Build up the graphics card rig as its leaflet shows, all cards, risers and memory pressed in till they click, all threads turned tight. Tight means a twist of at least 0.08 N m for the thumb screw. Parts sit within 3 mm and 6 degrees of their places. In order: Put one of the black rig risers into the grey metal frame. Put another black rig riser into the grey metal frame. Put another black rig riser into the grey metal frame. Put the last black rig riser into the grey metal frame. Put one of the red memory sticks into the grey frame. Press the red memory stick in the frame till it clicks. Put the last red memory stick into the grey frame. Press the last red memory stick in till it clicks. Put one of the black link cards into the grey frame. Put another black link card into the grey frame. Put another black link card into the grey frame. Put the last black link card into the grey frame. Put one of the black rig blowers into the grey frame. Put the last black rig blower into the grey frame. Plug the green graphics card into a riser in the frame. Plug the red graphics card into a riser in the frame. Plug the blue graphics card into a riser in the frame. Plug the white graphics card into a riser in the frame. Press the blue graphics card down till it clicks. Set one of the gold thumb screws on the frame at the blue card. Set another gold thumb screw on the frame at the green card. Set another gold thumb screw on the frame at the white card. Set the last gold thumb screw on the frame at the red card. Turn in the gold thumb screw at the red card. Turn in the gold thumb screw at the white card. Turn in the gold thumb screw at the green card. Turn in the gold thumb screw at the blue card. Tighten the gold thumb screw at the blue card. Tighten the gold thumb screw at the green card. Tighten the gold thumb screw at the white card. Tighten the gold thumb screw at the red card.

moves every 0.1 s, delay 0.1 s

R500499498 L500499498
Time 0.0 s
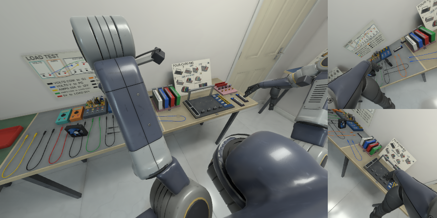C541 R615582358500600500449500586096t515488623i521606624m504606625r487607622l472604602e605584290 L466560324500600500551500414096t515512623i521394624m504394625r487393622l472396602e505567260 E469542

R499496498 L500497498
R499489498e500490501 L499490498e500491500
R499481499e500482500 L499481498e500482500
R500477499e500478501 L499477498e500478500
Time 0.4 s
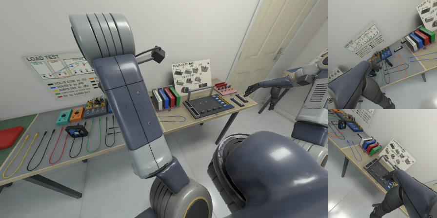C542 R615582357500600500449500586096t515488623i521606624m504606625r487607622l472604602e605584290 L466560324500600500551500414096t515512623i521394624m504394625r487393622l472396602e505567260 E469542

R500478498e500479501 L499478498e500479500
R499482498e499482500 L500482499e500483499
R499490498e499489499 L500491499e501490499
hold
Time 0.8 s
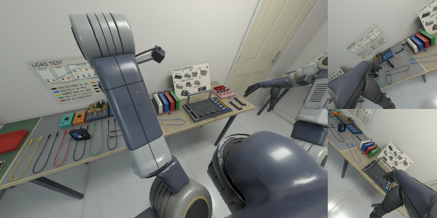C541 R615582358500600500449500586096t515488623i521606624m504606625r487607622l472604602e605585290 L466560324500600500551500414096t515512623i521394624m504394625r487393622l472396602e505568260 E469542

hold
hold
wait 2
L499499498
L497498499501500500500
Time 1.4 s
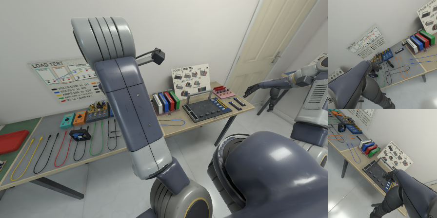C541 R615583357500600500449500586096t515488623i521606624m504606625r487607622l472604602e604584290 L466561324500600500551500414096t515512623i521394624m504394625r487393622l472396602e505567260 E469542

L494498500
L492498501502500500500e494504507
L489497502503500500500e491507510
L485496503504499500500e488508512
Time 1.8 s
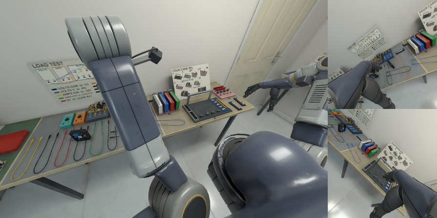C541 R615582357500600500449500586096t515488623i521606624m504606625r487607622l472604602e604584290 L464560325500600501551501414096t515512623i521394624m504394625r487393622l472396602e504568261 E469542

L482495504505499500500e487507513
L480495505505500501500e485508514
L477494505506500502500e481510516
L475492504507500502500e478511517
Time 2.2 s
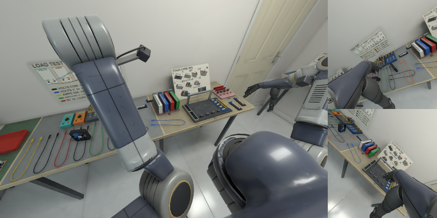C541 R615582357500600500449500586096t515488623i521606624m504606625r487607622l472604602e605584290 L457558328499600508552507415096t515512623i521394624m504394625r487393622l472396602e498571267 E469542

L472492503507501503500e476511517
L470492503507501504500e473511517
L469491502507502505500e469513517
L469491501508502506500e465515516
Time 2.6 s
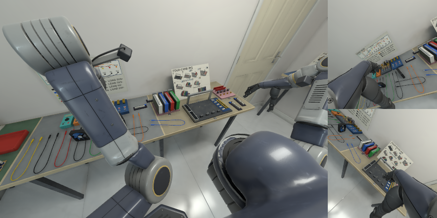C541 R615583357500600500449500586096t515488623i521606624m504606625r487607622l472604602e605584290 L444555331494598518550519416096t515512623i521394624m504394625r487393622l472396602e487576275 E469542

L468492499508503507500e463516514
L468492497507504508500e461517512
L469492495506504510500e456516510
L469494494505505512500e454518506
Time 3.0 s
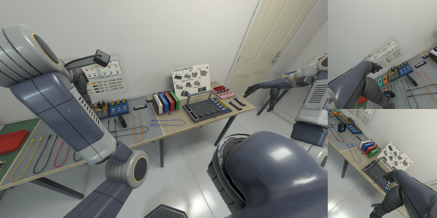C541 R615583357500600500449500586096t515488623i521606624m504606625r487607622l472604602e605584290 L430551332485594530543533416096t515512623i521394624m504394625r487393622l472396602e471582282 E469542

L470496492504506513500e453516503
L473499490502506513500e451517499
L475502489500507514500e450517494
L477505487499508515500e450518489
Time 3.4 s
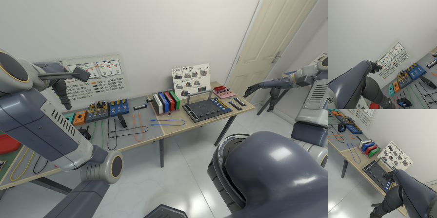C541 R615582357500600500449500586096t515488623i521606624m504606625r487607622l472604602e605584290 L417549329469588536528545415096t515512623i521394624m504394625r487393622l472396602e449590283 E469542

L479509485497509515500e451518485
L481513485495510514500e452517480
L483515485494511514500e454515476
L484516484493510513500e456514473
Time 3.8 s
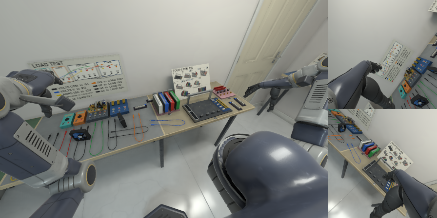C541 R615582357500600500449500586096t515488623i521606624m504606625r487607622l472604602e605584290 L407553324455581538506545411096t515512623i521394624m504394625r487393622l472396602e427598277 E469542

L485517484493510512500e458511471
R500499499 L485517486492509511500e460508468
L483518487491508509500e462504466
L482518487491507507500e464501465
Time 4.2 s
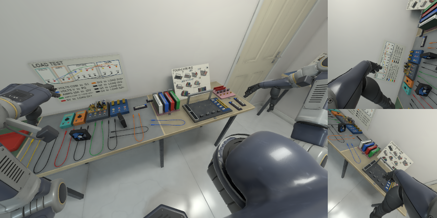C541 R615582358500600500449500586096t515488623i521606624m504606625r487607622l472604602e605584290 L400561318444575536484533407096t515512623i521394624m504394625r487393622l472396602e408603264 E469542

L481519487491506505500e466500463
L480520486491506503500e470498461
L480522483490505501500e473497459
L481525481490504499500e477497457
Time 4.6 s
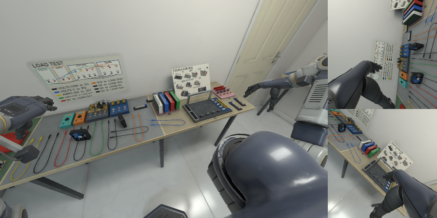C541 R615582358500600500449500586096t515488623i521606624m504606625r487607622l472604602e605584290 L392569313441574531472518406096t515512623i521394624m504394625r487393622l472396602e393603247 E469542

L481526479490503498500e481497456
L483527476490503496500e485497456
L485528474491502494500e489497456
L487528473491501492500e492497456
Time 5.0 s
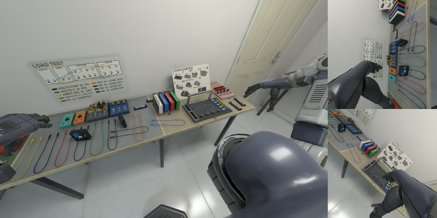C541 R615583358500600500449500586096t515488623i521606624m504606625r487607622l472604602e605584290 L384582304445580522467503406096t515512623i521394624m504394625r487393622l472396602e385602227 E469542

L489527472492501491500e496497457
L491527471493500490500e499497458
L494526470493500490500e502498461
L496523471494499489500e504497463
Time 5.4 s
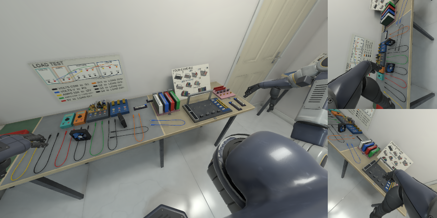C541 R615582358500600500449500586096t515488623i521606624m504606625r487607622l472604602e605584290 L379594292456589512466496406096t515512623i521394624m504394625r487393622l472396602e383600208 E469542

L497521472495498489500e506497465
L499519473496498489500e508497467
L501517474497498489500e509497470
L501515476498497489500e510498473
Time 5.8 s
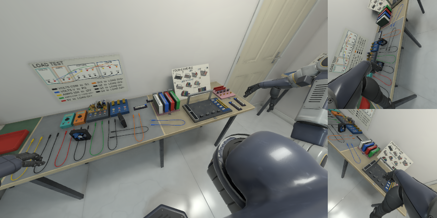C541 R615582358500600500449500586096t515488623i521606624m504606625r487607622l472604602e605584290 L379605279471596504467494406096t515512623i521394624m504394625r487393622l472396602e385599192 E469542

L502513478498497489500e510498476
L503511480499497490500e510497478
L503509483499497492500e510498481
L503508485499498493500e509498484
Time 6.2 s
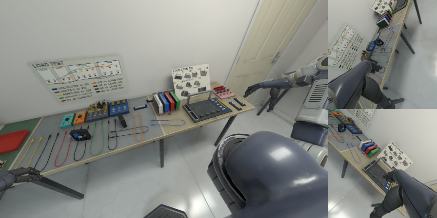C541 R615582358500600500449500586096t515488623i521606624m504606625r487607622l472604602e605584290 L380611270487599501471497404096t515512623i521394624m504394625r487393622l472396602e390598181 E469542

L503506487500498493500e508498486
L503505489500498494500e507499488
L502504491500498496500e506499491
L501502493500498497500e505500493
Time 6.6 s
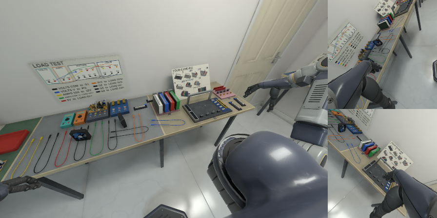C541 R615582358500600500449500586096t515488623i521606624m504606625r487607622l472604602e605584290 L382614264497600500473499404096t515512623i521394624m504394625r487393622l472396602e394598175 E469542

L501501495500499498500e503500496
L501501497e501500498
hold
hold
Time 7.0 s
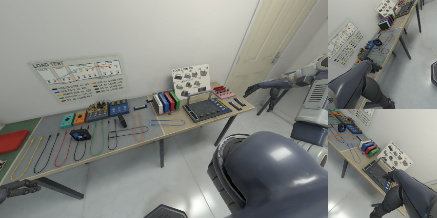C541 R615582358500600500449500586096t515488623i521606624m504606625r487607622l472604602e605584290 L383615262500600500475500403096t515512623i521394624m504394625r487393622l472396602e395597173 E469542

hold
hold
hold
L500499498
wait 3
Re502498496
Re505494490
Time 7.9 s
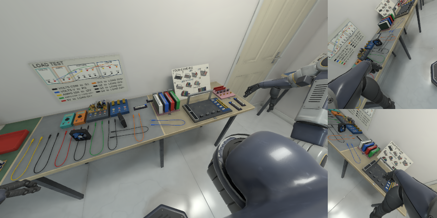C541 R615582358500600500449500586096t515488623i521606624m504606625r487607622l472604602e605584290 L383615262500600500475500403096t515512623i521394624m504394625r487393622l472396602e395597173 E469542

Re507491486
Re507490485
hold
hold
